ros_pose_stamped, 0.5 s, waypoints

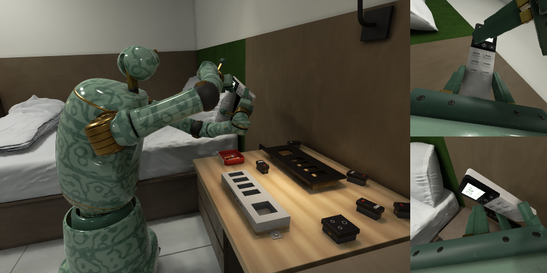R 623 235 574, 60 66 -46, 78 -61 15, 0. L 681 198 550, 29 82 50, 17 -55 82, 51. Base. Camera 421 -906 718, 5 95 -31, 100 -7 -5
right_pose: {position: {x: 0.6235, y: 0.2350, z: 0.5741}, orientation: {x: -0.749, y: -0.410, z: -0.492, w: 0.169}}
right_gripper: {position: 0.0000}
left_pose: {position: {x: 0.6809, y: 0.1977, z: 0.5501}, orientation: {x: -0.168, y: -0.473, z: -0.865, w: 0.006}}
left_gripper: {position: 0.0514}
base: {forward: 0.0000, left: 0.0000, turn_left: 0.000}

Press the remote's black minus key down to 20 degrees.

right_pose: {position: {x: 0.6254, y: 0.2418, z: 0.5674}, orientation: {x: -0.747, y: -0.412, z: -0.493, w: 0.170}}
left_pose: {position: {x: 0.6811, y: 0.1983, z: 0.5501}, orientation: {x: -0.169, y: -0.473, z: -0.865, w: 0.006}}
left_gripper: {position: 0.0412}
base: {forward: 0.0003, left: -0.0002, turn_left: 0.000}
